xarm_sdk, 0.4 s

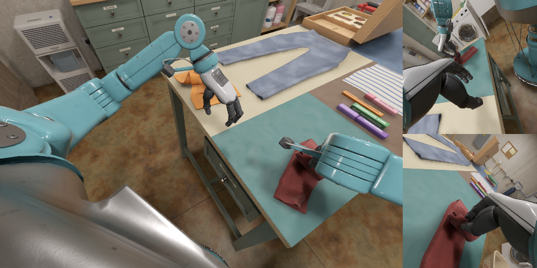R 506 -79 877, 13 -3 -99, 96 -23 13, 2, tips 17 32 125, 21 50 125, 6 49 125. L 464 198 912, 0 0 -100, 0 100 0, 54, tips 15 -12 124, 21 -81 125, 4 -81 125. Base. Camera 156 43 1285, 49 34 -80, 58 -82 0
right.set_servo_cartesian([505.8, -79.5, 876.8, 172.6, -0.1, 76.7])
right.set_gripper_position(20)
right.move_thumb(16.7, 32.1, 124.8)
right.move_index(20.9, 49.7, 125.3)
right.move_middle(6.3, 49.0, 125.1)
left.set_servo_cartesian([464.1, 198.0, 912.1, 180.0, -0.3, 179.9])
left.set_gripper_position(480)
left.move_thumb(15.2, -12.1, 124.5)
left.move_index(21.1, -81.3, 125.4)
left.move_middle(4.2, -81.4, 125.2)
base.move(0.0, 0.0, 0.0)

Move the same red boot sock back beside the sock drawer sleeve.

right.set_servo_cartesian([499.4, -75.0, 852.6, 172.1, 0.2, 80.0])
right.set_gripper_position(0)
right.move_thumb(18.8, 65.7, 109.9)
right.move_index(18.8, 28.6, 114.3)
right.move_middle(5.1, 39.3, 119.8)
left.set_servo_cartesian([464.1, 197.9, 912.0, 180.0, -0.3, 179.9])
left.set_gripper_position(481)
left.move_thumb(15.4, -12.8, 124.5)
left.move_index(21.1, -80.9, 125.4)
left.move_middle(4.2, -81.6, 125.2)
base.move(-0.1, -0.1, 0.0)
